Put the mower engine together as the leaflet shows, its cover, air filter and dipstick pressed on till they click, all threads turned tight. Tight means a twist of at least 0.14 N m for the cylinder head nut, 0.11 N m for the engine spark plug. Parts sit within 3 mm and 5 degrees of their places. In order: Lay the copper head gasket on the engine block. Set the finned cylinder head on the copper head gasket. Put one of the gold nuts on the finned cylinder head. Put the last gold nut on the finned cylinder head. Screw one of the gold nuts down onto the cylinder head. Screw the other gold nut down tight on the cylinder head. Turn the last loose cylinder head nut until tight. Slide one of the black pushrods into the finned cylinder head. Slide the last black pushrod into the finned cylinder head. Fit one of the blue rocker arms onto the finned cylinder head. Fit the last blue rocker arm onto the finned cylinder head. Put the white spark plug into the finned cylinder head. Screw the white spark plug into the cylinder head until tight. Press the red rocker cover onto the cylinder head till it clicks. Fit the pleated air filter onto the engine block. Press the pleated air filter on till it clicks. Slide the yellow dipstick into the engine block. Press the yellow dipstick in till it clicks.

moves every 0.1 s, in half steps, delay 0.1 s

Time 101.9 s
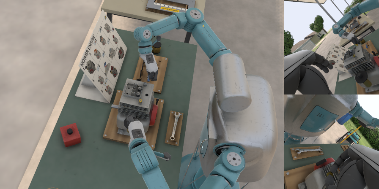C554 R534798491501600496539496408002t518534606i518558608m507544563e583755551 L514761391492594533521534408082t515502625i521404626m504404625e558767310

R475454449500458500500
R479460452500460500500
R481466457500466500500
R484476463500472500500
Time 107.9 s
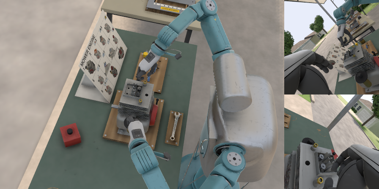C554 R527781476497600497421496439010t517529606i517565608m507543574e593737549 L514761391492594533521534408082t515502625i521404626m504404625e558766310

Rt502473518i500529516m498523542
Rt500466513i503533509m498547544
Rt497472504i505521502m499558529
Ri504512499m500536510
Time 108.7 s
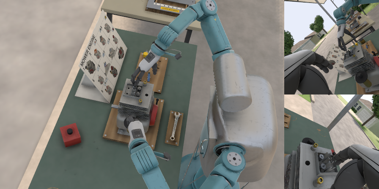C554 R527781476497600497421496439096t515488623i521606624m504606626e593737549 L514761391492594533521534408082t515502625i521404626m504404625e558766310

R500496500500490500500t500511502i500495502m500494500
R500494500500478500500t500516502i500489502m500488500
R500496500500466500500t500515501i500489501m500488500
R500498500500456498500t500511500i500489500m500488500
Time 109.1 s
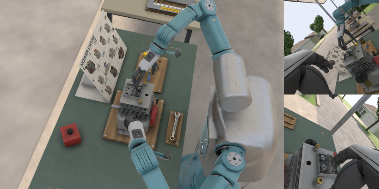C554 R527780476497600497428496430083t515500625i521598626m504598625e593738549 L514761391492594533521534408082t515502625i521404626m504404625e558766310

R500502502502448499500t500509499i500491499m500488500
R500504500502442500500t500512500i500490500m500488500
R500504500502440500500t500513500i500489500m500488500e467520490
R498502500502440500500t500511500i500488500m500488500
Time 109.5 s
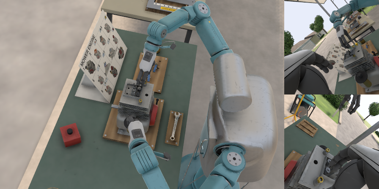C554 R527781477499600497461497408056t515513624i521585626m504583626e587744549 L514761391492594533521534408082t515502625i521404626m504404625e558766310

R498502500500440500500t500509500i500489500m500488500
R500504500500440500500t500509500i500488500m500488500
R500504500502440500500t500500499i500498500m500499500e458508469
R500504500502440500500t500505499i500495499m500498499
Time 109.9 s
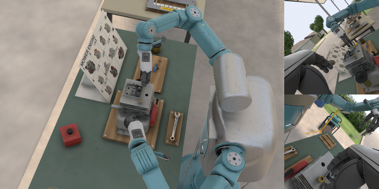C554 R527781477500600497506497400029t515525625i521570626m504568626e578748545 L513761391492594533521534408082t515502625i521404626m504404625e558766310

R500502500502440500500t500503500i500495500m500497500
R500502500502440500500t500502501e459502457
R500504498502440500500t500499500i501500500m500499500
R500504498502440500500t500505499i500497499m500498499
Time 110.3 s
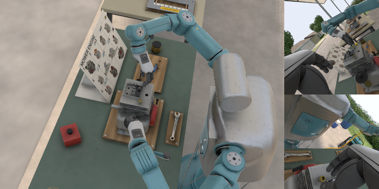C554 R527782477500600498549498413024t515527625i521566626m504566626e569749537 L513760391492594533521534408082t515502625i521404626m504404625e558766310

R500506500502440500500t500502500i500499500m500499500
R500504500502442500500e468498453
R500502500502442500500
R500502500501442502500e478488456
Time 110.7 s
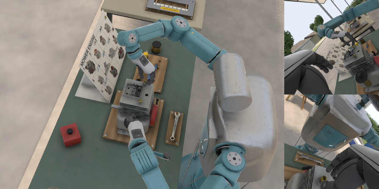C554 R527783477501600499582499443021t515529624i521565626m504565625e561750527 L513761391492594533521534408082t515502625i521404626m504404625e558766310

R500504498501446502500e489464458
R500504498502452500500e502444455
R502502500500460500500e507444461
R500504502500466500500e508458467
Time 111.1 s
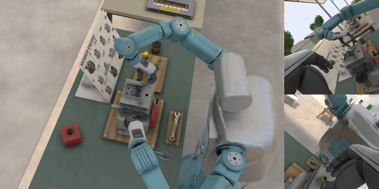C554 R527783476500600500598500478021t515528624i521565626m504565625e559743517 L514760391492594533521534408082t515502625i521404626m504404625e558766310

R500508502500476500500
R500510500500486502500
hold
R500502500500498500500
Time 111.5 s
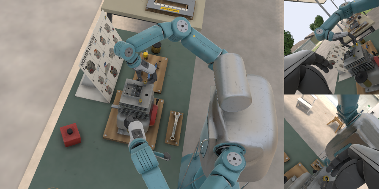C554 R527785477500600500600500494021t515528624i521565626m504565625e559738513 L514761391492594533521534408082t515502625i521404626m504404625e558766310

hold
hold
R500510500t500505500i500494500m500495500
R500516500500502500500
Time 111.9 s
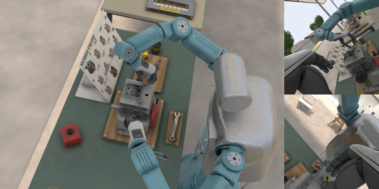C554 R527785477500600500600500494021t515529624i521565626m504565626e559739513 L514761391492594533521534408082t515502625i521404626m504404625e558766310

R498512500500504500500t500505500i500494500m500494500
R500504500500504500500t500505500i500494500m500494500
R500500500500510500500t500505500i500494500m500494500
R500500500500518500500t500505500i500499500m500500499e504496507
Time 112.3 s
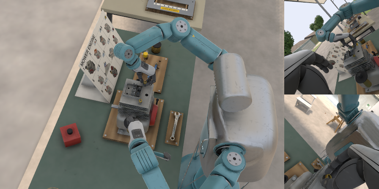C554 R527787476500600500600500491008t516535625i521558626m504558626e559740514 L514761391492594533521534408082t515502625i521404626m504404625e558766310

R500500502500536500500t500503499i500496499m500498499
R500500502500556500500t500506497i499494497m500496498e521492534
R500500500500580500500t501508497i499492497m500494498e528502556
R500500498500598502500t501507498i499494498m500496498e540520583
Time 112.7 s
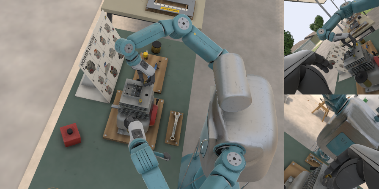C554 R527787477500600501591500459005t515536624i521556626m504558626e561739518 L514761391492594533521534408082t515502625i521404626m504404625e558766310

R500500500500608502500t501507498i499493498m501496498e545540597
R500500500498612500500t501509497i499492497
R500500500498612500500
R500500500500610502500
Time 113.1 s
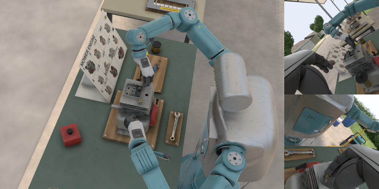C554 R528787477500600501534501406005t515537624i521556626m504557625e571744536 L514760391492594533521534409082t515502625i521404626m504404625e558766310

R498500500500612502500e582470546
R498498500498610501500
R498498500498604501500e568442506
R498498500500596502500
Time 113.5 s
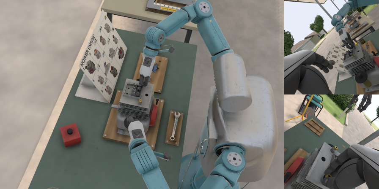C554 R528787476501600500455501411005t515537624i521556626m504557625e587738546 L514761391492594533521534409082t515502625i521404626m504404625e558767310

R498498500500588502500
R498500500500584502500e527434457
R498500501500582500500e507454461
R498500501500586500500e486472464
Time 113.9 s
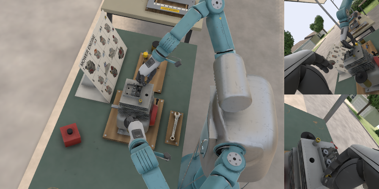C554 R528788476500600500410500457005t515536624i521556626m504557625e597723540 L514761391492594533521534408082t515502625i521404626m504404625e558766310

R498500501500592500500e464484461
R496500501500600500500e445492454
R496500501500606500500e426504448
R498498501500610502500e415520443
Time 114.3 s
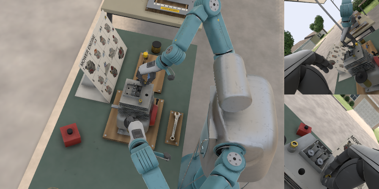C554 R527788475500600500403500526005t516536624i521556625m504556625e590719531 L514761391492594533521534408082t515502625i521404626m504404625e558766310

R498498501500610502500e421518434
R498500501500610500500
R500500502500612498500e460488408
R500500502500612500500
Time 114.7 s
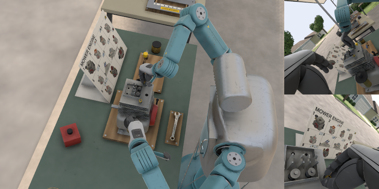C554 R527788476500600500453500588005t515535624i521555625m504556625e574721517 L514760391492594533521534408082t515502625i521404626m504404625e558766310

R500498502502610500500
R500498502500610500500e470514446
R500500502500610500500
R501500502500598500500e488502454
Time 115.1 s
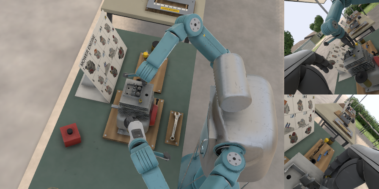C554 R527787476500600500535500594005t515536624i521555625m504557625e567722502 L513761391492594533521534408082t515502625i521404626m504404625e558766310

R502500500500578500500t503511497i500494498e511476435
R500498500501550502500e516474440
R500498500500522502500
hold
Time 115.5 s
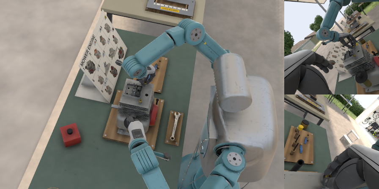C554 R527788476499600501575500566004t515537624i522555625m504557625e567720491 L514760391492594533521534408082t515502625i521404626m504404625e558766310

hold
R500498500
R500498500500498500500t501505499i499497499m500498500
R500498500500494500500t500499500i500499500m500499500
R500496500500480500500i500501500m500501500e499502512
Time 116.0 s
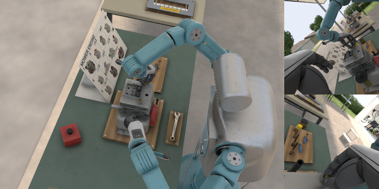C554 R527787476500600500576500565005t515536624i522556626m504557626e568720491 L513761391492594533521534408082t515502625i521404626m504404625e558766310

R500496500500458500500t500499500i500501500m500502500e497504528
R500496500500432500500t500498499i500502499m500502499
R500496498500408500500t500498500i500502500m500502500
R501496496500394498500i500502500m500502500e521488550
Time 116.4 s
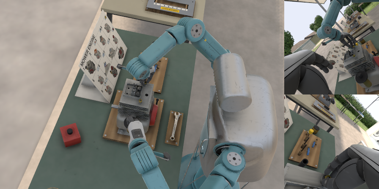C554 R527787476500600500552500585009t515534624i522557626m504559626e569719495 L513761391492594533521534408082t515502625i521404626m504404625e558766310

R500496498500390500500t500499500i500502500m500501500e516502572
R500498500500390500500i500502500e519510585
R500498500500390500500
R502498499500390500500
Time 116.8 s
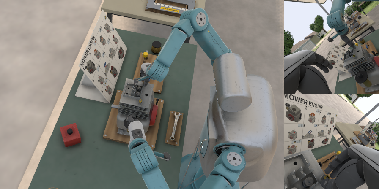C554 R527786476500600500474500596013t515533624i522560625m504561626e573719509 L513761391492594533521534408082t515502625i521404626m504404625e558767310

R502500499500390500500i499500500
R502500500500390500500e542536600
R502500500500390500500
R502502500500390500500e543562595
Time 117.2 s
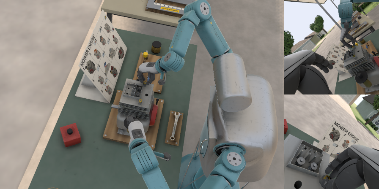C554 R527786475500600500411500545013t515533624i521561626m504561626e581724529 L513761391492594533521534409082t515502625i521404626m504404625e558766310

R501502502500392498500
R501500504500396498500
R500500502500400500500
R500500502500400500500e491570529
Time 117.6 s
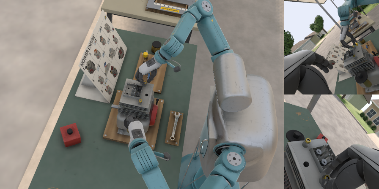C554 R528786476500600501406500467013t515533624i521560626m504561626e588738547 L513761391492594533521534409082t515502625i521404626m504404625e558767310

R500500502500398500500e466584515
R499502504500396500500
R499504504500392500500
R500502502500388500500
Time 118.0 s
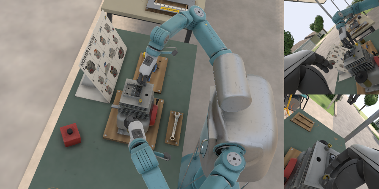C554 R528786476500600500454500411013t515533624i521560626m504561626e583753550 L513761391492594533521534408082t515502625i521404626m504404625e558767310

R500502500502386500500
R498504500502388500500e425510433
R498504500502388500500e432494424
R498504500502390500500
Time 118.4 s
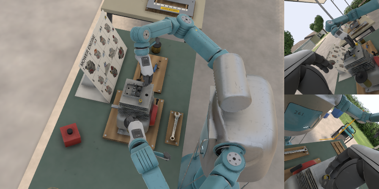C554 R528786477500600500535500406013t515533624i521560626m504561626e569759540 L513761391492594533521534408082t515502625i521404626m504404625e558766310

R498504500502400500500e445496421
R498506500504410501500e467468433
R500504500504418501500e486424437
R500500500504428501500e502406441 Le500500500
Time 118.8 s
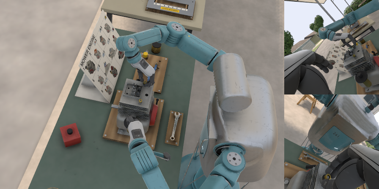C554 R527787476500600499590500456013t515533624i521561626m504561626e558756524 L513761391492594533521534408082t515502625i521404626m504404625e558766310

R498500501502446500500e506426448
R498500501500472500500
hold
hold
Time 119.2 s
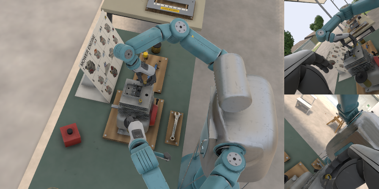C554 R527787476500600500600500494013t515533624i521561626m504561626e558742514 L514761391492594533521534408082t515502625i521404626m504404625e558767310

hold
hold
hold
R500502500
hold
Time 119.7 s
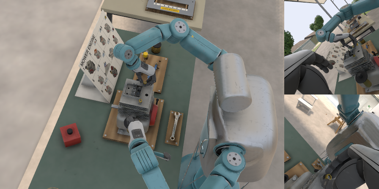C554 R527788477500600500600500494013t515533624i521561626m504561626e558742514 L513761391492594533521534408082t515502625i521404626m504404625e558767310

hold
R500500500500504502500i500498500m500498500
R500500500500514502500t500504501i500494500m500494500
R502500500500534500500e510492517
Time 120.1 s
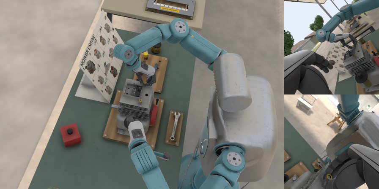C554 R527788476500600500600500493013t515533624i521560626m504560626e558742515 L513761391492594533521534408082t515502625i521404626m504404625e558767310

R502500500500554500500t500505500i500499499m500499499
R500500500500580500500t500502499i500497499m500498499
R500502500500600500500t501506498i500495499m500497499
R502500500500610500500t501509497i499491498m500495499e550526592
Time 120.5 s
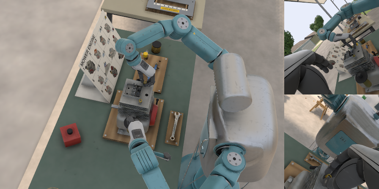C554 R527788477500600501589501454007t515535625i521558626m504558626e562741522 L514761391492594533521534409082t515502625i521404626m504404625e558767310

R502500499498612501500t501510497i499490497m500494498
R500500500498612501500t501511497
R500498500500612500500i499492497
R498500500500610500500e577474547
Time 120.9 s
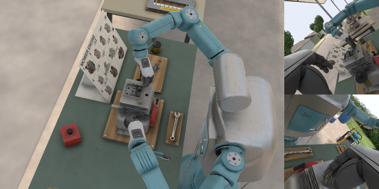C554 R528788476500600501526501404005t515536624i521556626m503557626e575744540 L514761391492594533521534408082t515502625i521404626m504404625e558767310

R498500500500610502500
R498500500500604502500e568442508
R498500500498596501500
R498500500500590500500e546416462
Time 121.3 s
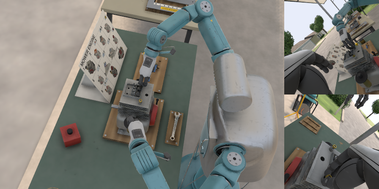C554 R528788476500600501449500414005t515536625i521555626m503557626e590735546 L514760391492594533521534408082t515502625i521404626m504404625e558767310

R500500502500584500500e532422450
R500500502500582500500e513444454
R498500501500586500500e491466461
R498500501500590500500e468482460
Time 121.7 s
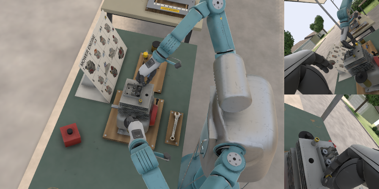C554 R528788475500600500408500462005t515536625i521555626m503557626e597720538 L514761391492594533521534409082t515502625i521404626m504404625e558767310

R498500500500596500500e449492457
R498500501500606500500e430504448
R498500501500612500500e415518443
R498500501500612500500e414526439
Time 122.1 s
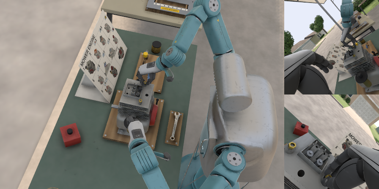C554 R527788475500600500405500532005t515536625i521555626m503557626e587718528 L514761391492594533521534408082t515502625i521404626m504404625e558767310

R500500502500610500500
R500500502500610500500
R500500502502612500500e466494418
R500500502500612500500t501511496i500494498m501494497
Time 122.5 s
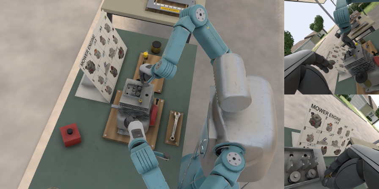C554 R527788476500600500460500592005t515536625i521555626m503557626e572721513 L513761391492594533521534408082t515502625i521404626m504404625e558767310

R502500500500610500500
R502500500500610500500e473518459
R502500500500602500500e489500450
R502500500500582500500e511478437
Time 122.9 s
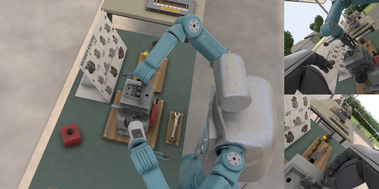C554 R527788476500600500541500591005t515536624i522555626m504558626e566723501 L513761391492594533521534408082t515502625i521404626m504404625e558767310

R500498500500554502500e514476440
R500498498500526502500
hold
hold
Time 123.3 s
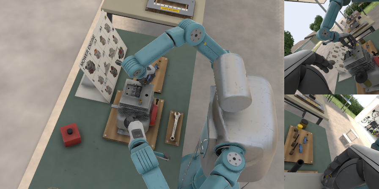C554 R527788476500600501576500565005t515536624i522555626m504557626e567720490 L514761391492594533521534408082t515502625i521404626m504404625e558767310

hold
R500498500500494500500t501506498i499496498m500496498
R500496500500488500500t500501500i500499500m500499500
R500496498500470500500t500499500i500501500m500501500e499502522
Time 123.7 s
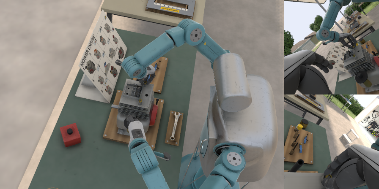C554 R527788476500600501574500567005t515536624i522555626m503557626e568720490 L513761391492594533521534408082t515502625i521404626m504404625e558767310

R500496498500446500500t500498500i500501500m500502500e500502533
R500496500500418500500t500498500i500501500m500503500
R500496498500400500500t500497500i500502500m500503500e520486544
R501494496500392500500t500497500i500503500m500503500
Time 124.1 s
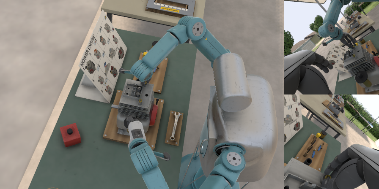C554 R527787476500600500535500594010t515534624i522558626m503560626e569719495 L513761391492594533521534408082t515502625i521404626m504404625e558767310

R500496498500390500500t500499500e519502574
R500498498500388500500t500501500
R500500500500390500500i500502500
R502498500500390500500i500501499m501499499
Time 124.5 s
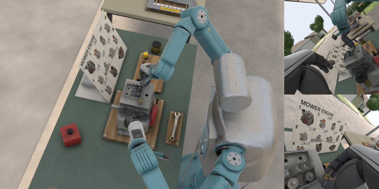C554 R527787475500600500454500589014t515532624i522560626m503562626e574719511 L513761391492594533521534409082t515502625i521404626m504404625e558767310

R502500500500390500500
R502502500500390498500i499500500e544544603
R502502500500390498500
R502500500500390500500e543562588
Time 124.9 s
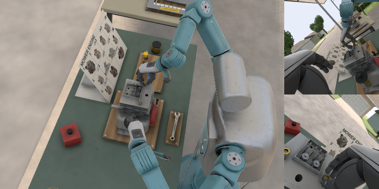C554 R527787475500600500403500526013t515533624i521561626m504561625e582725532 L513761391492594533521534409082t515502625i521404626m504404625e558767310

R501500502500394500500t501500500
R501500504500398500500
R499502504500402498500
R500500502500400500500e478582524
